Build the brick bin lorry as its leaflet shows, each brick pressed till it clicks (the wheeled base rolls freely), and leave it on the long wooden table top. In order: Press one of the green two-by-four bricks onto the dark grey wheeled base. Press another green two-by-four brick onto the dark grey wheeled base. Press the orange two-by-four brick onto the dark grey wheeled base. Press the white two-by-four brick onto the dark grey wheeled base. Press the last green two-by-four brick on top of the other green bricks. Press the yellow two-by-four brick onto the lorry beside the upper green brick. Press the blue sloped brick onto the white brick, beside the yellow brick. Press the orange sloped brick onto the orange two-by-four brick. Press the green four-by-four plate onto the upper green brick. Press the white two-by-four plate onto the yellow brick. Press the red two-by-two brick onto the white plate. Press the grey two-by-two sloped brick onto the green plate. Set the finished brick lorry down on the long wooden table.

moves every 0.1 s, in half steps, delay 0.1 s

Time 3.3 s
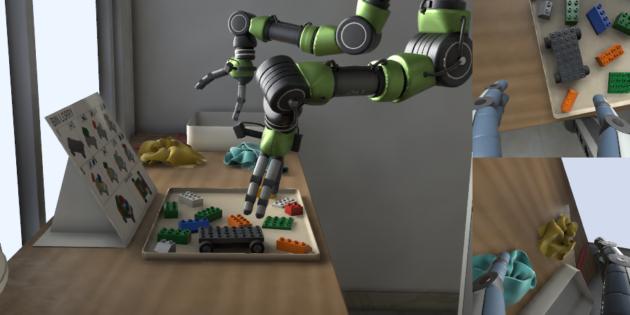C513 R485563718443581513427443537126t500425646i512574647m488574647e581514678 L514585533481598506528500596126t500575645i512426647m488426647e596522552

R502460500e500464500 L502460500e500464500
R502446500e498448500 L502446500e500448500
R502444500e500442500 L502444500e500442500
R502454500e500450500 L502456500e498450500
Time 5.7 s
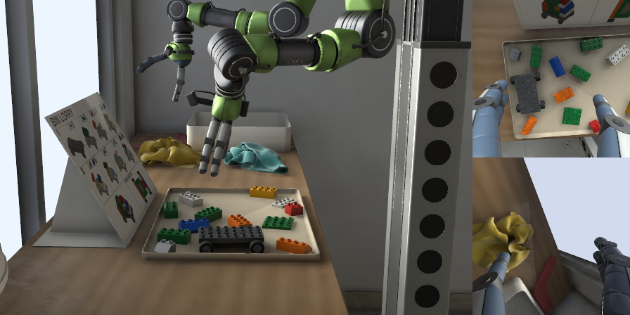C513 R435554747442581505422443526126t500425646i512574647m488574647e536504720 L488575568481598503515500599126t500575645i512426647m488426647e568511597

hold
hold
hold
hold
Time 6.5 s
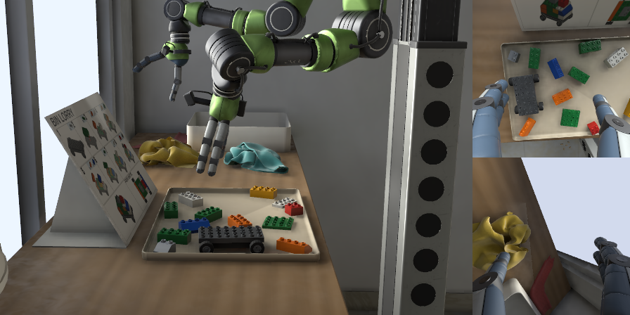C513 R434553747442581505422443526126t500425646i512574647m488574647e535504721 L488575568481598503515500599126t500575645i512426647m488426647e567511597

hold
hold
hold
hold
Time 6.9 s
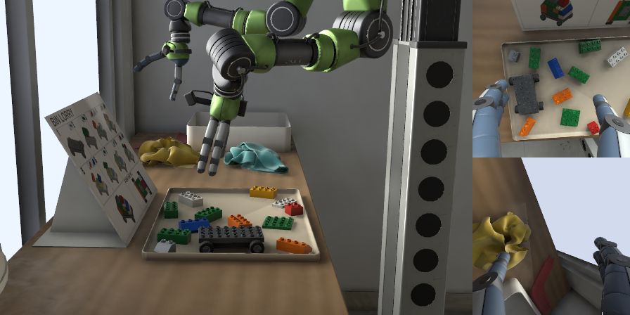C513 R435553747442581505422442526126t500425646i512574647m488574647e535504720 L489575568480598503515500599126t500575645i512426647m488426647e567511597

L499512514498506498500t500497500i500503500m500503500
L497526529497514494500t500489500i500511500m500511500
L495540541494520491500t500488500i500512500m500512500
L495550550494526489500t500489500i500511500m500511500
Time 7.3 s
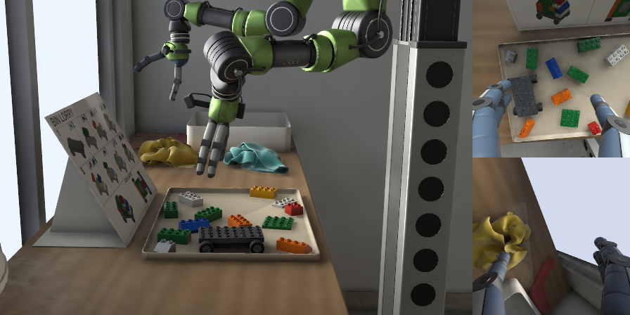C513 R434553747442581505422443526126t500425646i512574647m488574647e535504720 L488578571483598503520501598113t500566646i512436647m488436647e567511597

L491562563494532487500t500489500i500511500m500511500
L489574573493538485500t500489500i500511500m500511500
L487582584493542483500t500489500i500511500m500511500
L489584585495542483500t500497500i500502500m500502500
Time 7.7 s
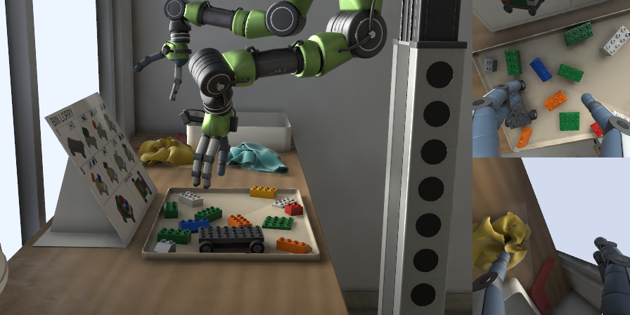C513 R434553747442581505422443526126t500425646i512574647m488574647e535504720 L486589581491600501538502592088t500553646i512448647m488448647e562511595

L489574577497538484500t500485500i500511500m500511500
L492558560498530486500t500499500i500501500m500501500
L497536539499520492500t500486499i500511500m500511500
Lt500503500i500499500m500499500
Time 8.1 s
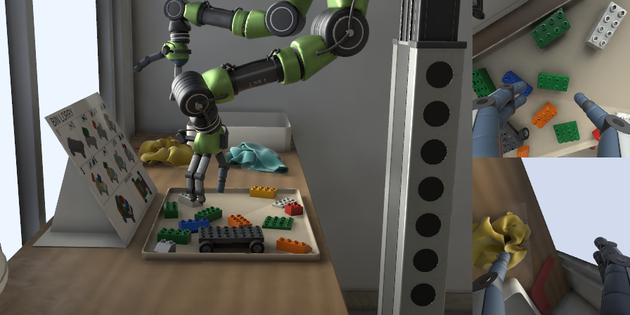C513 R434553747442581505422443526126t500425646i512574647m488574647e535504720 L485600592500600500554500584074t500545646i512454647m488454647e553510595

hold
Lt500506500
hold
hold
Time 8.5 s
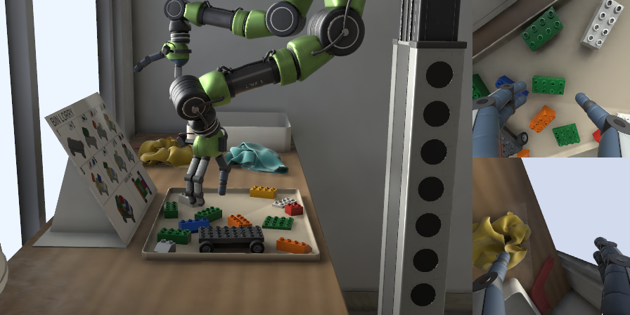C513 R434553747442581505422443526126t500425646i512574647m488574647e535504720 L485600593500600500556500583077t500547646i512454647m488454647e553510595

L495514497t500497500i500503500m500503500
L493528495t500492500i500506500m500506500
L493540495t500498500i500502500m500502500
L495542497t500490499i500508499m500508499
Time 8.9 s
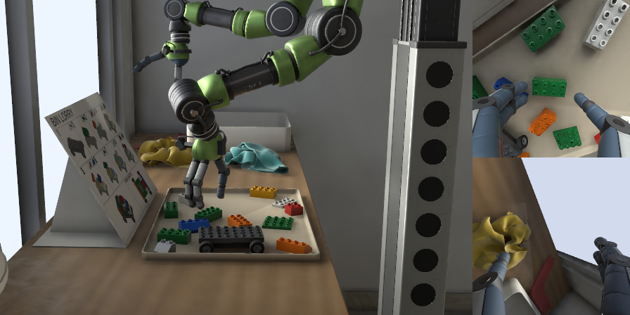C513 R434553747442581505422443526126t500425646i512574647m488574647e535504720 L484604593500600500556500583068t500543646i512457647m488457647e550509594

L500538498t500501500i500500499m500500499
L502530500t500502500i500499500m500499500
L502518500
hold
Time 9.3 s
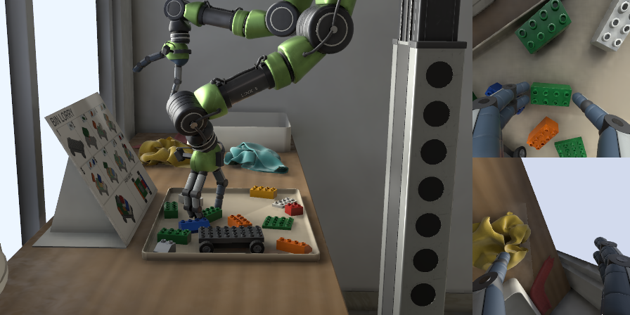C513 R434553747442581505422443526126t500425646i512574647m488574647e535504720 L484609592500600500556500583069t500543646i512458647m488458647e546509593

hold
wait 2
Lt500492500i500508500m500508500
Lt500488500i500512500m500512500
Lt500489500i500512500m500512500
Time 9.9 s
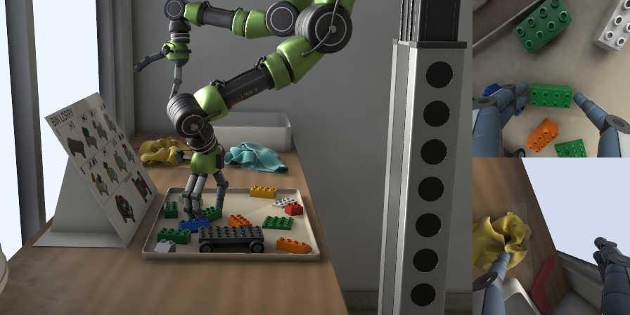C513 R434553747442581505422443526126t500425646i512574647m488574647e535504720 L483610592500600500556500583063t500540646i512460647m488460647e546509593

Lt500492498i500505499m500505499
Lt500478494i500515497m500515497
Lt500466488i500525493m500525493
Lt500467489i500527493m500527493
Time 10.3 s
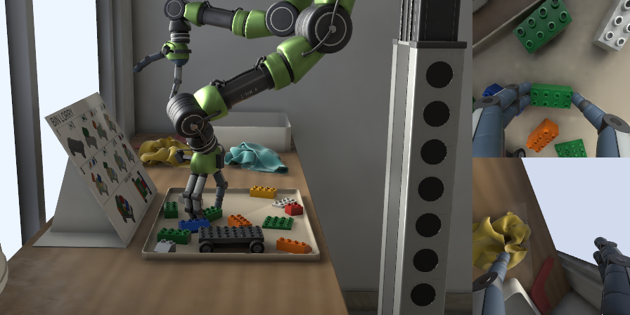C513 R434553747442581505422443526126t500425646i512574647m488574647e535504720 L483610592500600500556500583058t500537645i512462647m488462647e546509593

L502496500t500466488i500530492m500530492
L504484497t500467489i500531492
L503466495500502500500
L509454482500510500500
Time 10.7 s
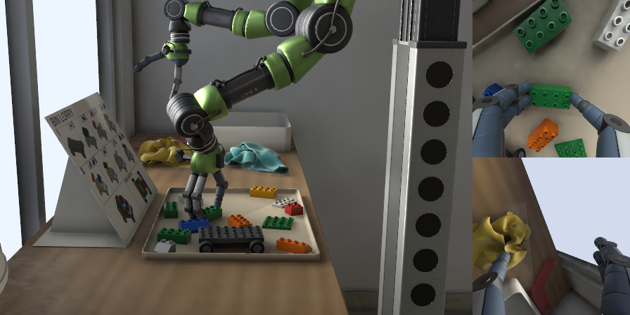C513 R434553747442581505422443526126t500425646i512574647m488574647e535504720 L483609592500600500556500583057t500536645i512462647m488462647e547509593

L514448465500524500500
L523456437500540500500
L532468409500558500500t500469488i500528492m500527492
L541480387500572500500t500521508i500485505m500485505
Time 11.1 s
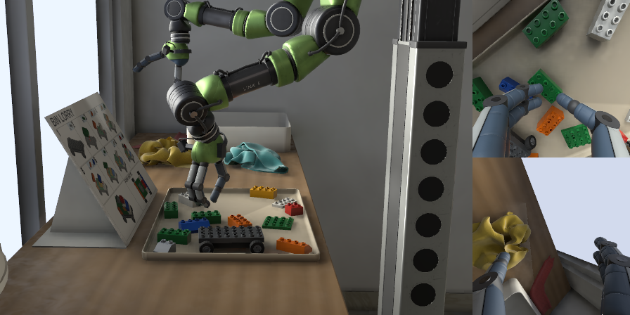C513 R434553747442581505422443526126t500425646i512574647m488574647e535504720 L485601586499600500567501574001t500507635i512489640m488488640e550510593

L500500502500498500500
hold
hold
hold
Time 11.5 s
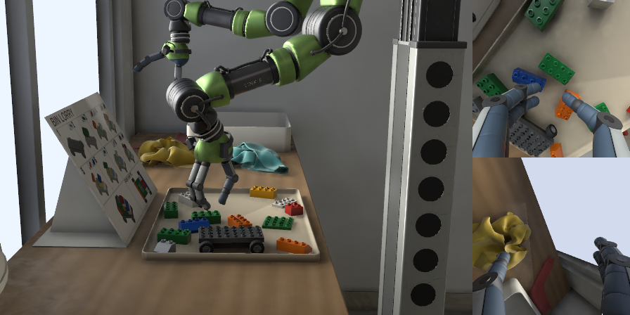C513 R434553747442581505422443526126t500425646i512574647m488574647e535504720 L486601583499600500572501570040t500529645i512472646m488472646e550509593

hold
L499500504500512500500t500502500i500497500m500498500
L497498505500530500500t500511500i500489500m500490500
L492498510500550500500t500517500i500483500m500483500
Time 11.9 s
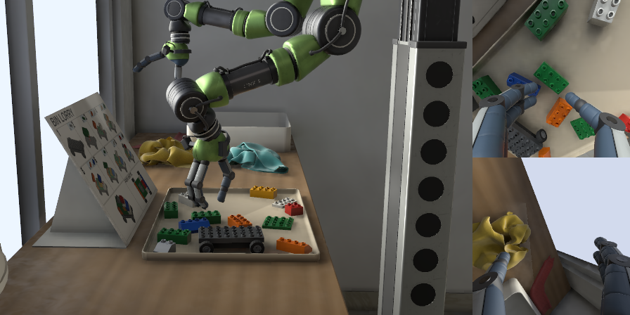C513 R434553747442581505422443526126t500425646i512574647m488574647e535504720 L486601585499600500571501570045t500532645i512470646m488470646e550509593

L490498512500564500500i500485500
L488496512500570500500t500509500
L490496512500568498500
L492496512500558498500
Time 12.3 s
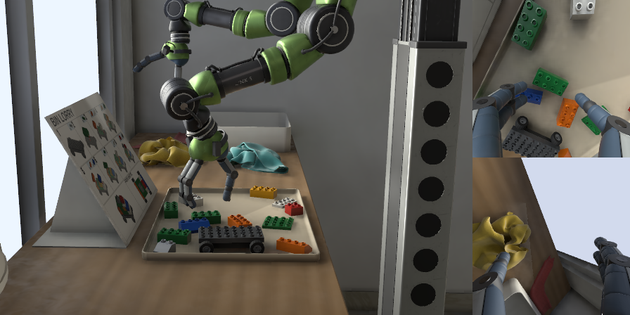C513 R434553747442581505422443526126t500425646i512574647m488574647e535504720 L484601586499600500590501543076t500547645i512454647m488454646e546508594

L494498509500546500500
L497498505500530500500
hold
L500498500
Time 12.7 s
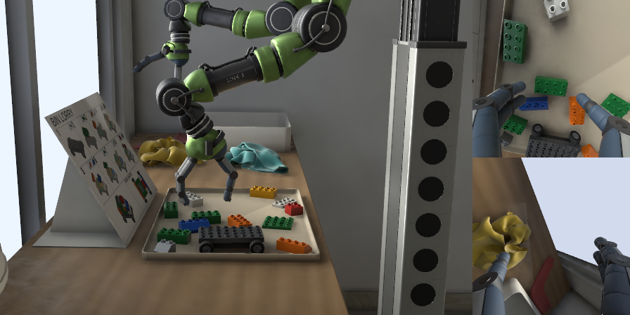C513 R434553747442581505422443526126t500425646i512574647m488574647e535504720 L483600588500600500598500520078t500548645i512453646m488453646e544508595

hold
hold
L502514500
L502528498
